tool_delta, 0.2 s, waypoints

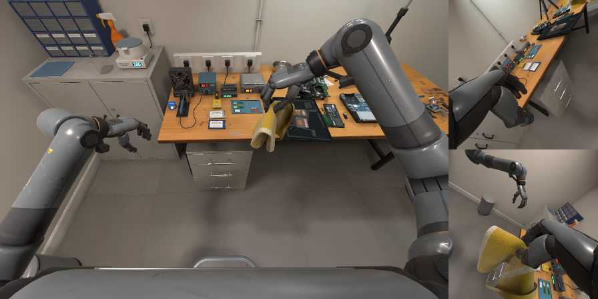R 152 329 410, -10 99 2, -98 -10 16, 3, tips 23 43 121, 25 65 126, 6 60 124, -13 56 121. L -300 461 382, 4 99 9, -48 10 -87, 44, tips 16 -17 124, 26 -77 125, 6 -77 125, -15 -77 121. Base. Head 0 53. Camera 1435, 0 80 61, 100 0 0

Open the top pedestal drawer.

R500500500500500500497t498523488i498477491m500492496r500501500 L500500500500500500501t500500500i500500500m500500500r500500500 B500500500
